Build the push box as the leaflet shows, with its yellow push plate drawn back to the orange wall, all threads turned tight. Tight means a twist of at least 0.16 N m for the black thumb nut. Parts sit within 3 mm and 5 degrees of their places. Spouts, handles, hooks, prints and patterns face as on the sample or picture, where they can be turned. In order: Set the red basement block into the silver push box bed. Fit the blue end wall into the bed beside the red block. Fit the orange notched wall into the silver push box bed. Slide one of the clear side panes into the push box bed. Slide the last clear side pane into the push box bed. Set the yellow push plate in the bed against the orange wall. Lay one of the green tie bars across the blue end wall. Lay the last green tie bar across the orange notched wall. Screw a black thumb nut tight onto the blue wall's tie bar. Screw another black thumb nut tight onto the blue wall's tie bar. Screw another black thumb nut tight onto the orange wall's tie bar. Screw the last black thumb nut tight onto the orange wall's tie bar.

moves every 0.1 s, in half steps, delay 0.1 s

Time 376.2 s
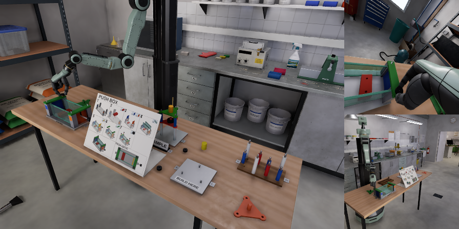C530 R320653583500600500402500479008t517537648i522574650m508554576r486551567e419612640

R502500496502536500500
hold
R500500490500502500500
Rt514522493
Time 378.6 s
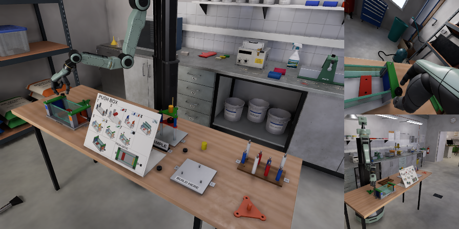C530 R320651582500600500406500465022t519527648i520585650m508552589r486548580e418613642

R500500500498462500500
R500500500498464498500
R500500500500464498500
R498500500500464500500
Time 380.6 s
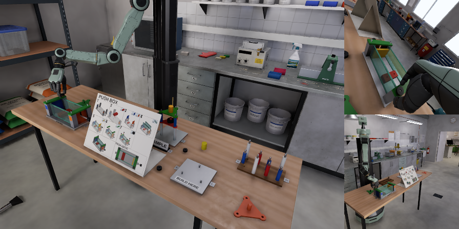C530 R320653582500600500496500400022t519527648i520585650m508552589r486548580e397604642

Rt500503500i500497500
Rt500507500i501493500
Rt500510500i501490500
Rt500501500i500498500
Rt501506499i501494499m500500499r500500499
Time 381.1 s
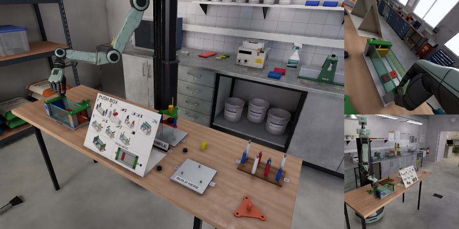C530 R320653582500600500496500400011t519534649i521577650m508552589r486548580e397604642

Rt501514496i502486496m500500497r500500496
Rt502522493i503479493m500500496
Ri503480493m500500496r500500496
Rt501520494m500500496r500500497
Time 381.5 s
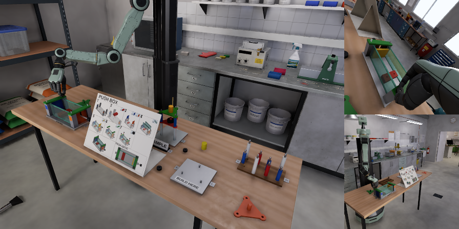C530 R320653582500600500496500400007t520537648i521574649m508552585r486549575e397604642

Rm500500496r500500497
Rm500500496r500501497
Rm500500496r500501497
hold
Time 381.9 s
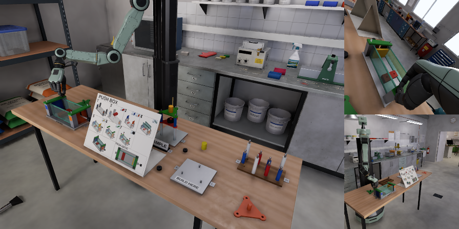C530 R320653582500600500496500400007t520537648i521574649m509552580r486549571e397604642

R500500500500518500500m500500497r500501497
R500500500502548500500
R500500500502566500500t502520494m500501498r500501498
R498500500500570502500
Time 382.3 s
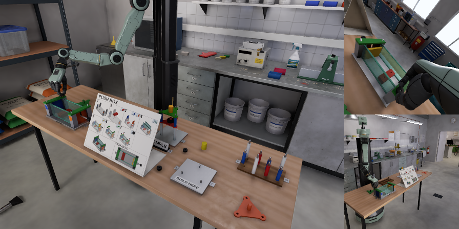C530 R321653582501600501472501404007t517537648i521574649m509552577r486550569e402606643

R498500502500568502500t507520494m500501499r500501499
R498500502500566502500
R498498502500556502500t511520494
R500498502500530500500
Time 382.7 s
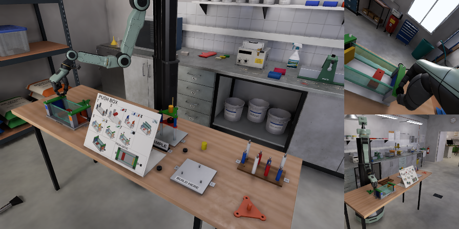C530 R320653582500600500429500430007t513538647i522574649m509554576r486551568e413611644

R500500502500510500500
Rt513521494i502482494
hold
R500500502502508500500
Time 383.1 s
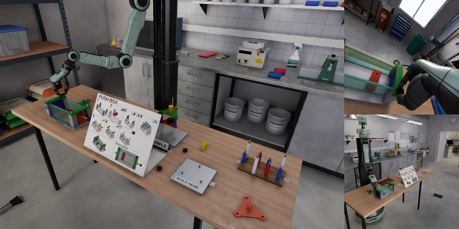C530 R320653582500600500423500436007t513537647i522574649m509554576r486551568e416612644

R500500502502532500500t514521494
R500500502500552500500
R500500502500552500500t515521494i502483494
R500500502500532500500
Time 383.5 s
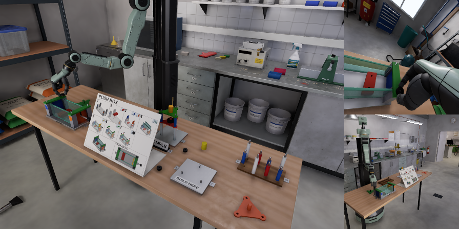C530 R320653582500600500409500458008t513537648i522574649m509554576r486551568e418613643

hold
hold
R504500490
R506500490500508500500
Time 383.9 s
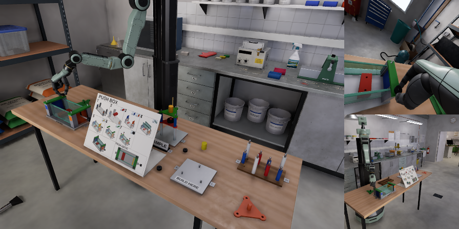C530 R320653584499600500406500466006t517538648i521573649m509554576r486551568e419613642

R506500490500532498500
R504500490500552498500
R504500490500550500500t513520493
R504500490500528500500
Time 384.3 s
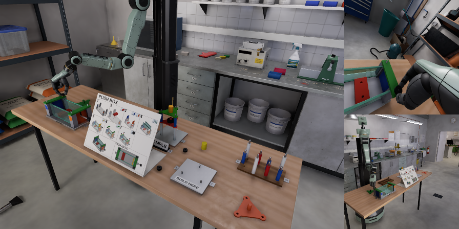C530 R320653584500600500400500496006t515538648i521574649m509554576r486551568e419612639

R502500492t516521493
R502500494500502498500
Rt510521493
hold
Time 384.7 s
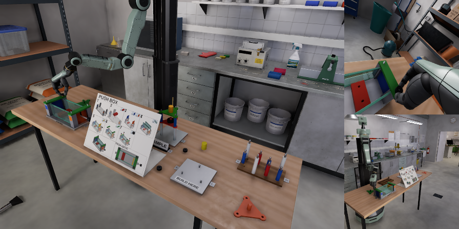C530 R320653583500600500400500500008t521537648i521574649m509554576r486551568e418612638

Rt505513497i501489497
R502498494t501502500i500498500
Rt500499500i500501500
R500498496
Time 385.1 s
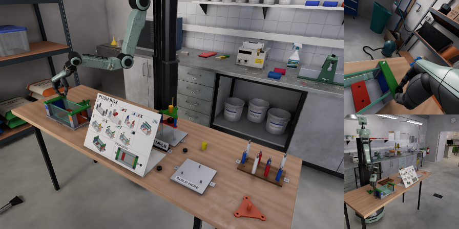C530 R320653583500600500400500500010t520536649i521576650m509554576r486551568e418612638

Rt501500499i500500499
R500498498t501500500i500501500
Rt501497500i500504500
R500498500t501492500i499508500m500499505r500498505
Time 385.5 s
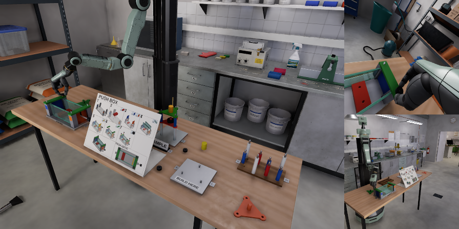C530 R320653582500600500400500500012t520534648i521577650m509554576r486551568e418612638

Rt500492500m499500507r500499506
Rt499495500i499504500m499500507r500499506
R502500500t499499500m500500507r500499506
Rt499504500i500499500m500499507r500498506
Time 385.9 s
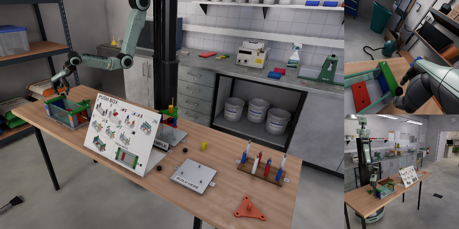C530 R320652582500600500400500500023t520527648i520585649m508553583r486550574e418612638

Rt499508500i500495500r500499505
Rt500510500i501492500
Rt500509500i501490500
Rt500503500i500497500
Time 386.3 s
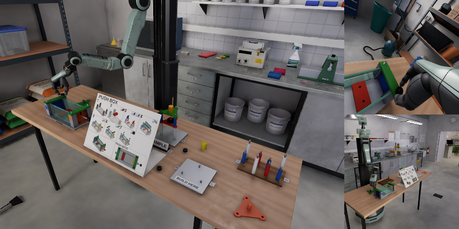C530 R320652582500600500400500500010t519536649i521578650m508552589r486548580e418612638

Rt500497500
Rt501507498i501493498m500500499r500500499
Rt502519494i503481494m500500496r500500496
Rt503529489i505472489
Rt503528490m500500496r500500496
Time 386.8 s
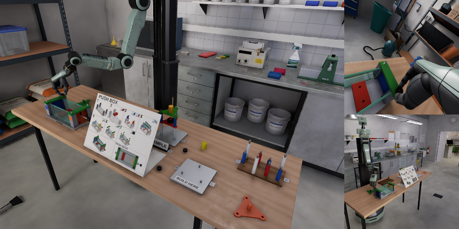C530 R320653582500600500400500500006t519538648i521575649m508552586r486549577e418612638

Rm500500496r500500497
Rm500500496r500500497
Rt504527490m500500496r500501497
hold
